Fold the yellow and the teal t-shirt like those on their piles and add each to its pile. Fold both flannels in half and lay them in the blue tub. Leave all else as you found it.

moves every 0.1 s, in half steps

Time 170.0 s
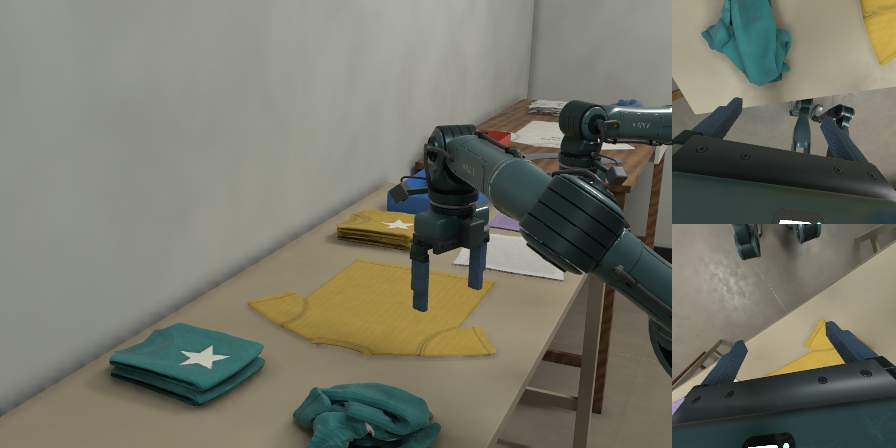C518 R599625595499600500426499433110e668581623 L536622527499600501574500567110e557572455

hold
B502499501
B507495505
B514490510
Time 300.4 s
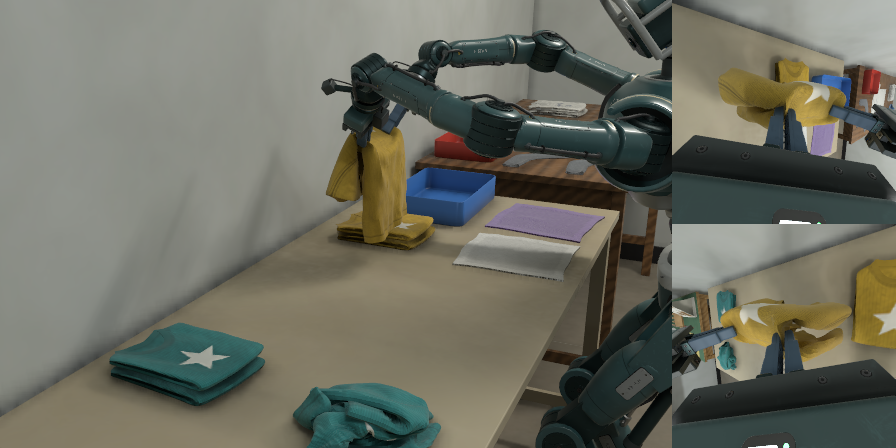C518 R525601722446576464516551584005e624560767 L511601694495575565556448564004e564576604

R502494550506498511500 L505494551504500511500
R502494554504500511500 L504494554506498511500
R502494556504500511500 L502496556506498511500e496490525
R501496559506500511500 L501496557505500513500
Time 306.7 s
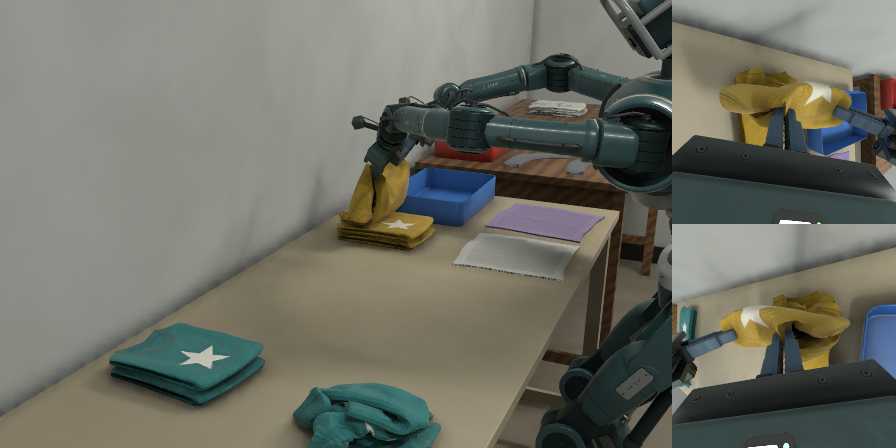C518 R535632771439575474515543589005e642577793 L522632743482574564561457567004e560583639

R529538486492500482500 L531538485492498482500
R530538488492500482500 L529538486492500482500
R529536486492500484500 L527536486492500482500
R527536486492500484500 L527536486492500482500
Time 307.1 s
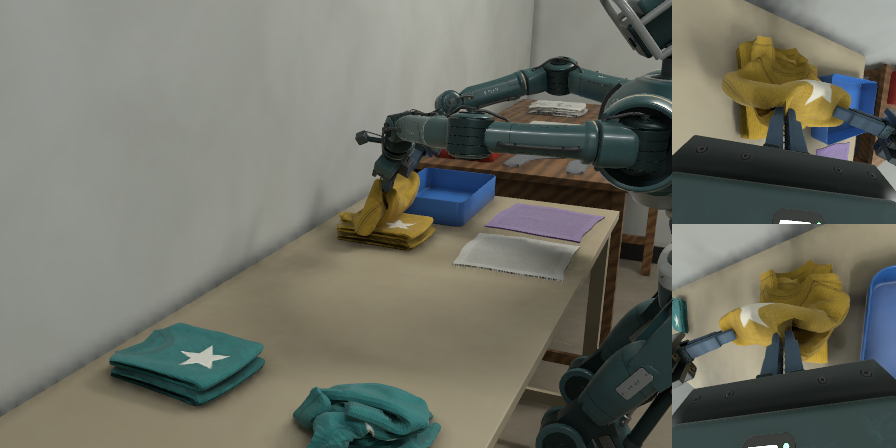C518 R542640768449580469520546586005e642579793 L528640740492580560555454570004e560587639

R527538486492500484500 L527536486492500484500
R527536486492500484500 L527536486492500484500
R527534486492502484500 L527536486492500484500
R523532488492502484500 L523534488493500486500
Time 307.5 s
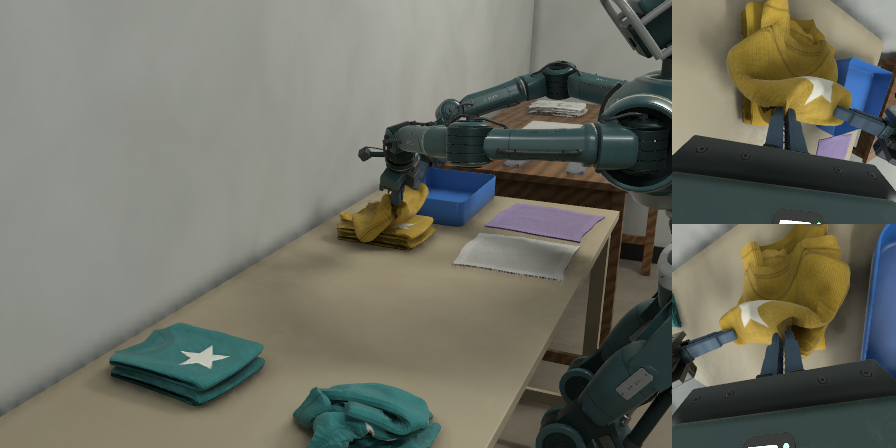C518 R547648766458584464526548583005e642582793 L534648738502584555549451572004e560591639

R521532488493500486500 L520532489493500486500
R518530492494500487500 L518530492493500486500
R517526494494500487500 L518524492494500487500e501508508
R514522493494500487500 L516522492494500489500e501504508
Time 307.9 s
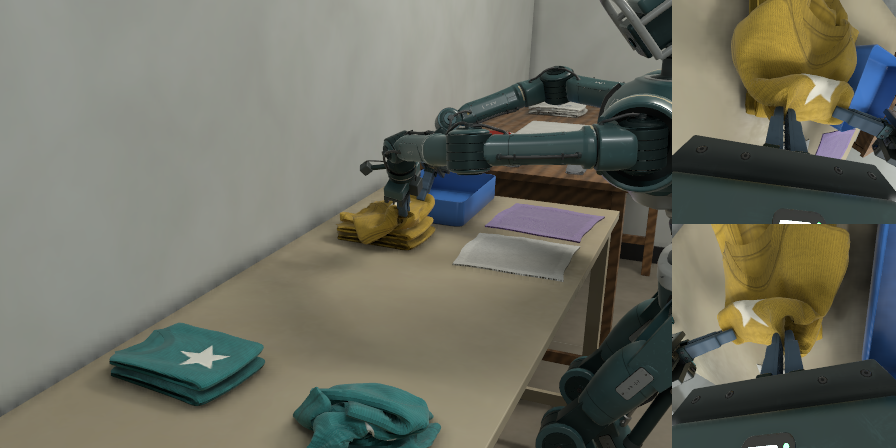C518 R552654763467586460531550581005e641585793 L538654736511586551544450575004e560594640

R513520494496500489500 L513520494494500489500
R511520494496500489500 L511520496494500489500
R509518495494500489500 L509516497495498491500
R507512496495500491500 L507514496495498491500
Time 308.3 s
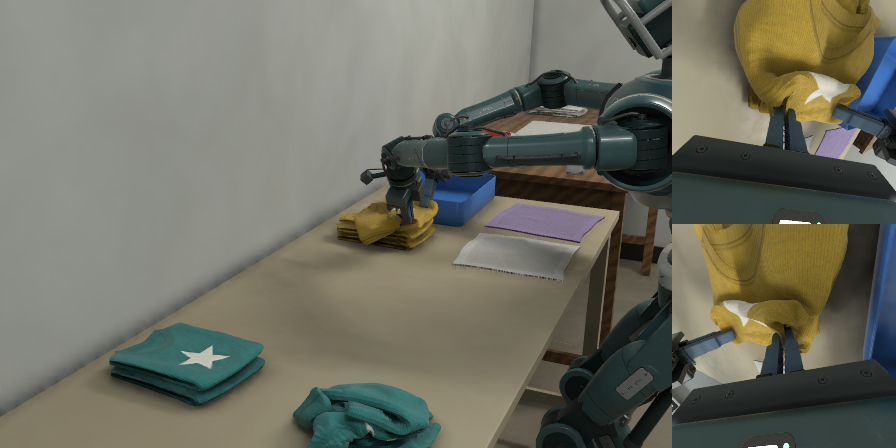C518 R554658762474586457535550579005e639587791 L541658735517586547540450577004e561596641

R506506498
L502504499
hold
hold
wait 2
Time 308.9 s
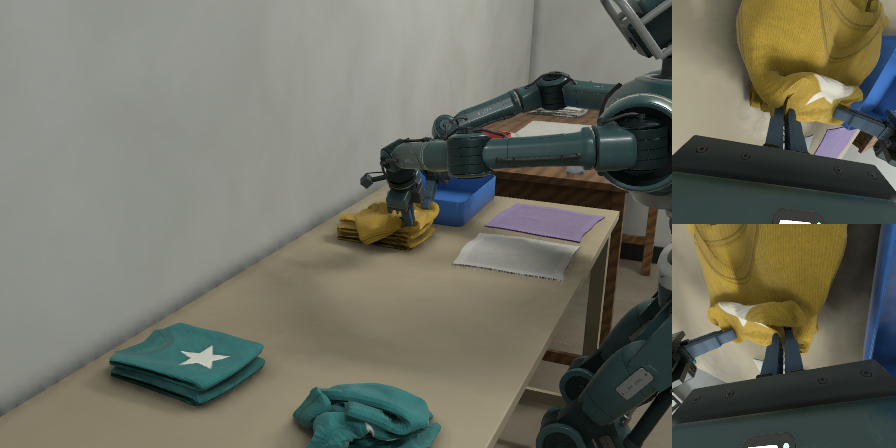C518 R555659762476586456536550579005e639588791 L541659734519587546539450577004e561596642

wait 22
R497490503501502504500 L496488501501500504500
R493476504504502505500 L492474503504500505500
R489464506505502509500 L491462503505500509500
R487458506506500511500 L487458505506500511500
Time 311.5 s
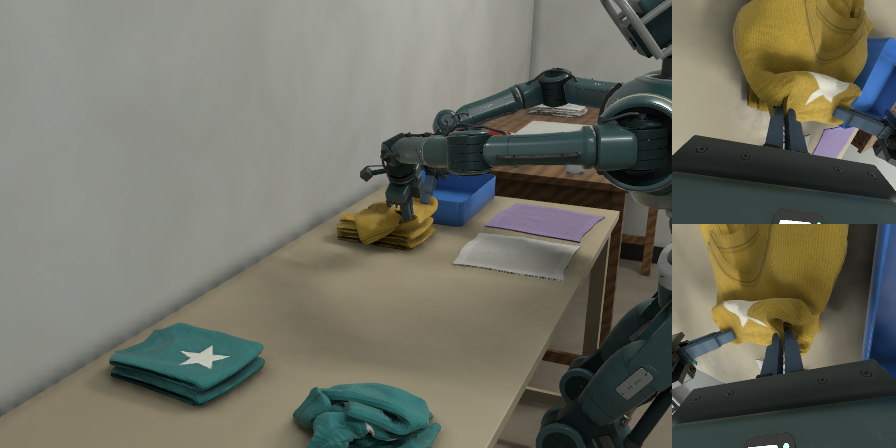C518 R553655763472586458534550580005e640585792 L540655735515586548541450576004e561594640

R484454510506500513500 L484452508506500513500
R480450511507500514500 L482450510506500513500
R477446512506500517500e506486504 L476446510507500514500e499468496
R473442514506500517500e509470501 L472442512510500516500e501468497
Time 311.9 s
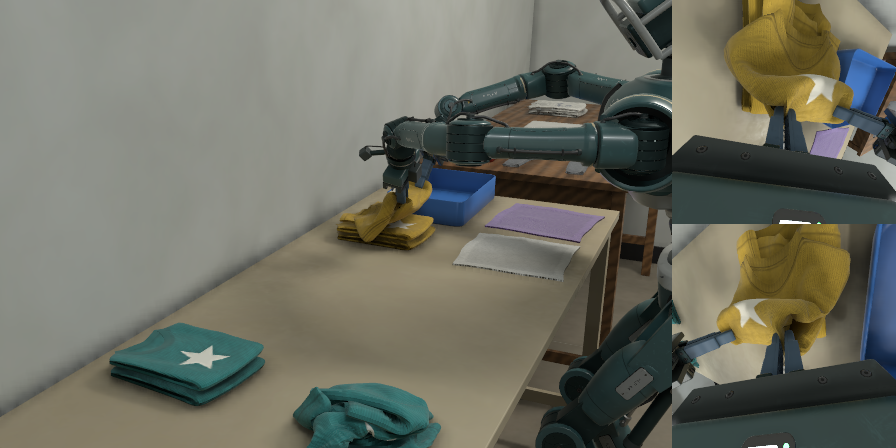C518 R549644765463585462529549582005e642581793 L536644737507585552546451574004e560588639

R470440517508500518500e504470499 L467440515510500518500e501472496
R463436517509500520500e504474499 L463438517511500520500e503474501
R463440517507500521500 L464440519511502520500e503478501
R460438518508500523500 L460436520512502521500e502478506
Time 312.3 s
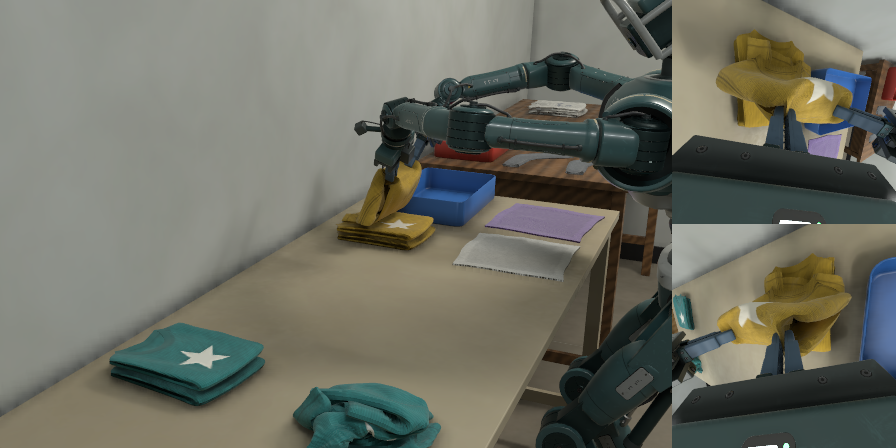C518 R542631768451581467521548585005e643575793 L528631740496581559554452569004e560583639

R460436518510500522500 L460436520512500521500e503480508
R462436519510500522500 L460436520513500521500e503482503
R462438519510500522500 L464440519513500521500e502480506
R462440519510500522500 L462440519512500521500
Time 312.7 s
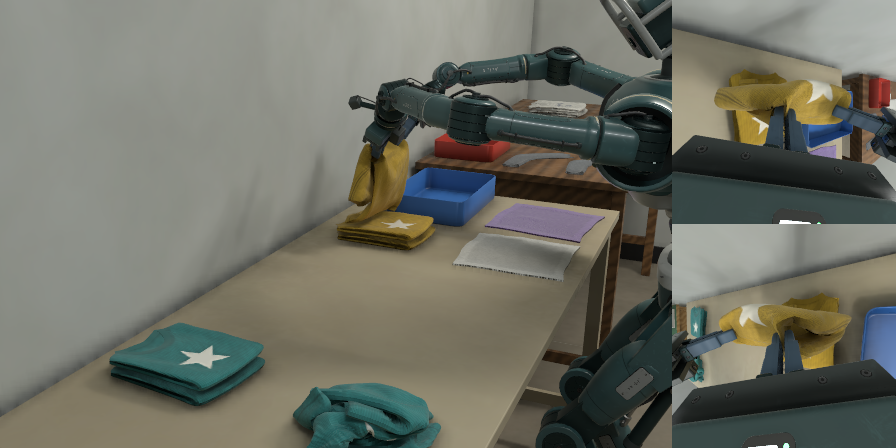C518 R534617773438574472514545588005e642572792 L520617744484573566561455565004e561578640

R462444517509500520500 L462446519511500520500
R460448518509498520500 L460448520511502520500
R461454516507498521500 L462454517510502518500
R463462515507498519500 L463460515510500518500
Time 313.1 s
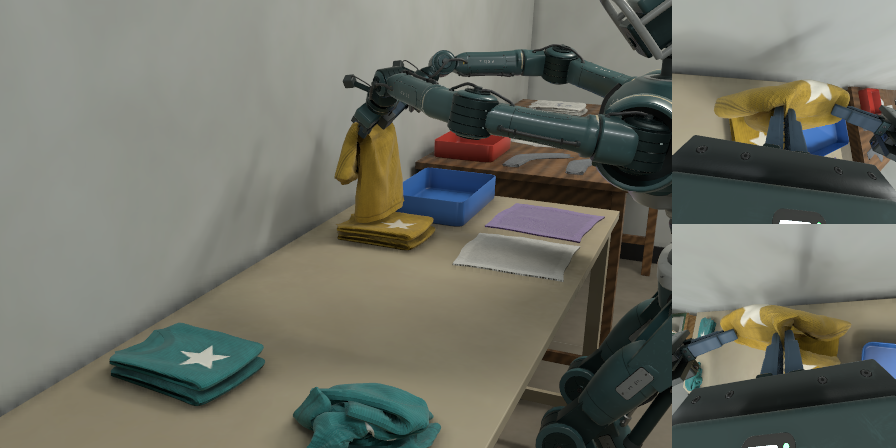C518 R525606776428565476507541591005e640571790 L512606748475565571568459561004e562577643

R462466511506498517500 L460466512510500516500
R460470507505500515500 L461470509509502514500
R464476506505500513500 L466478505508502510500
R472482505504500511500 L472482503506500511500
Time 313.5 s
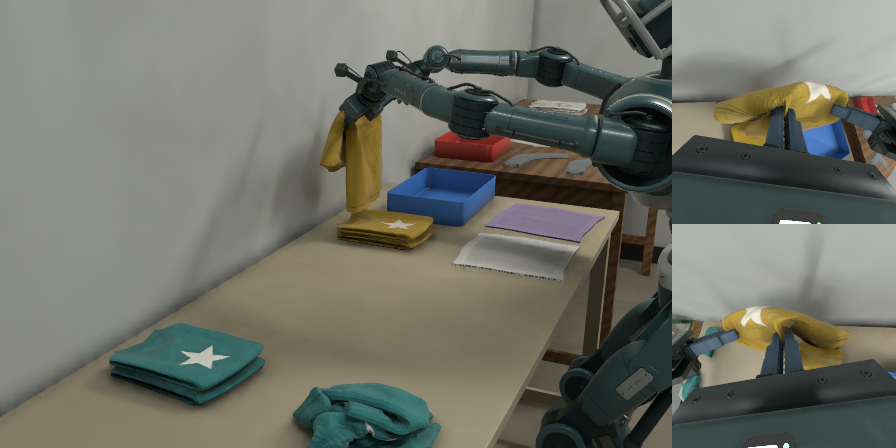C518 R517600778422558478502538593005e635572786 L504599750469558575572462558004e562578647

R484490501 L484490503
hold
hold
hold
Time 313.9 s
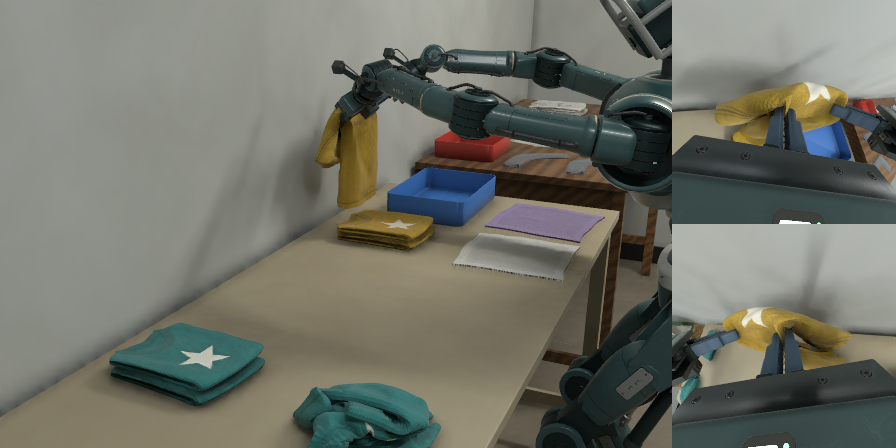C518 R515598779420556479501537593005e634573785 L502598750467556576573464558004e563578648

R500500500502498499500
hold
hold
hold
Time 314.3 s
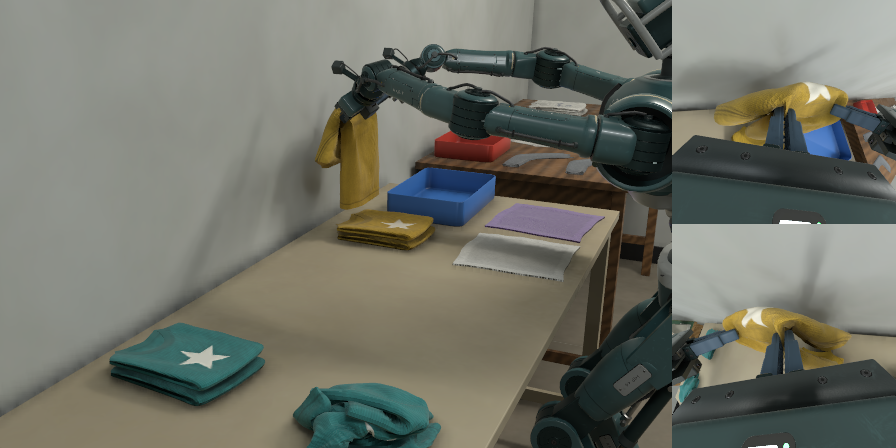C518 R515598779420557478501536593005e633573784 L502598750467556576573464558004e563578648

R503500501501500502500 B500502500
B500506500
B500510500
B500514500
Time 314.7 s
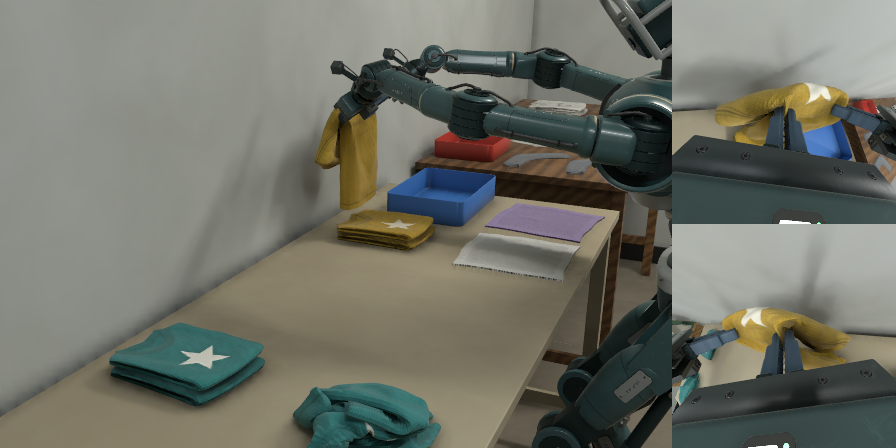C518 R515598777420556479500536593005e633573783 L501598748467556576573464558004e562578646

B501518500
B501522500
B501525500
B500528500
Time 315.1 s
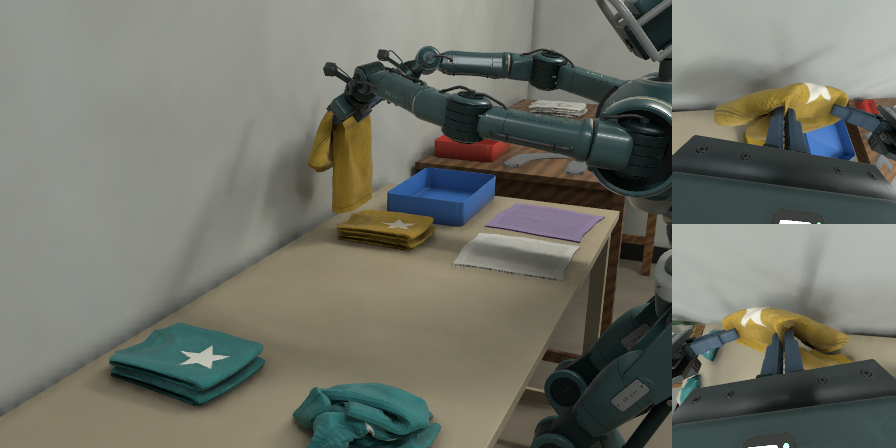C518 R510598769420556479500536593005e629573775 L497598741467556576573464558004e558578638

B501530500
B501532500
L500500500500502500500 B501535500
B501537500
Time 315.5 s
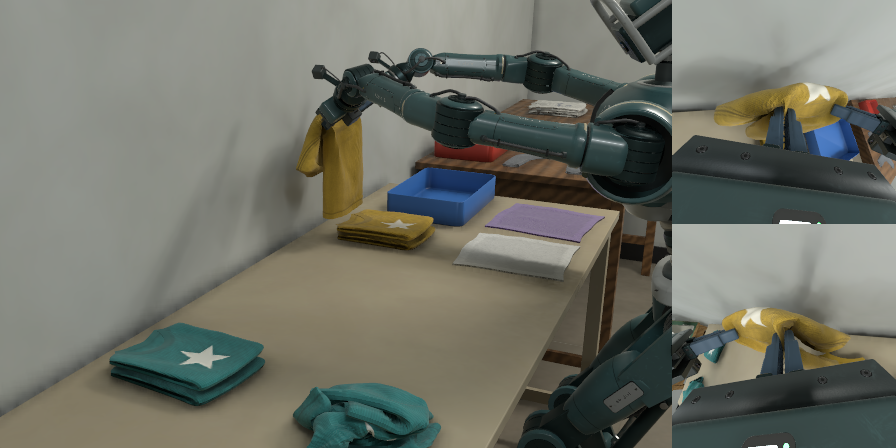C518 R504598757420556479500536593005e622573763 L490598728468557576573464558004e551578626

L499500498 B501537500
B501538500
B501539500
B501539500
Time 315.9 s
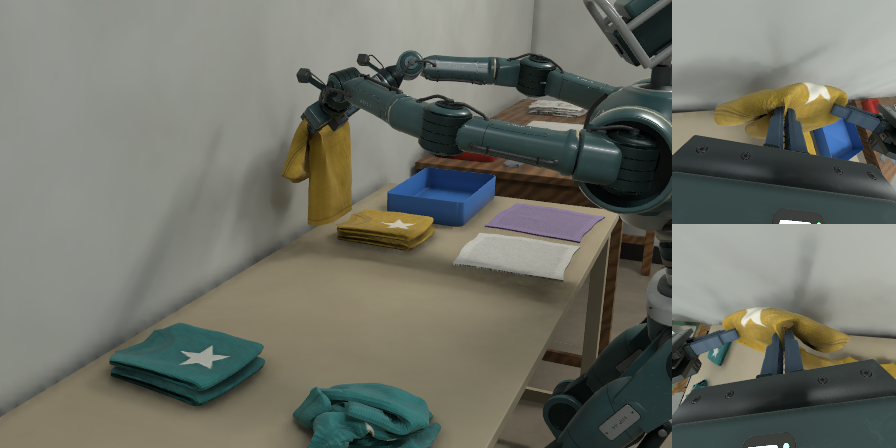C518 R496598742420556479500536593005e615573748 L483598714468556576573464558004e544578611

B501538500
B501538500
B501536500
B501535500
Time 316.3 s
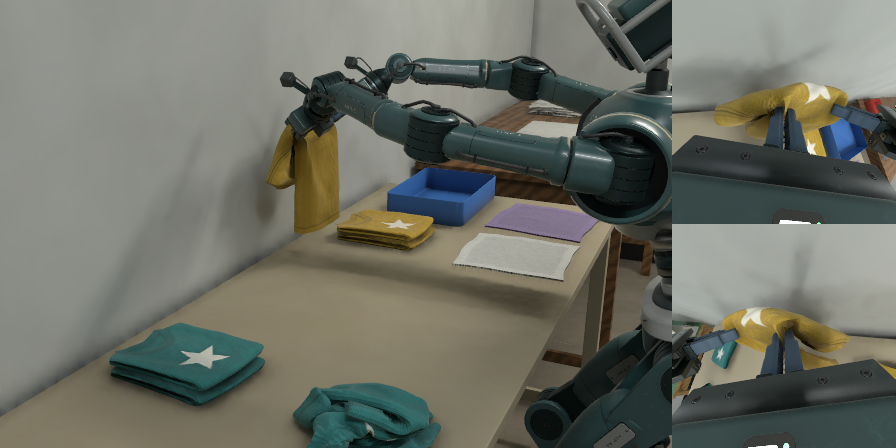C518 R489598727420556479500536593005e607573734 L475598699468556576573464558004e536578597

R500500500 B500533500
B500531500
B501528500
B501525500
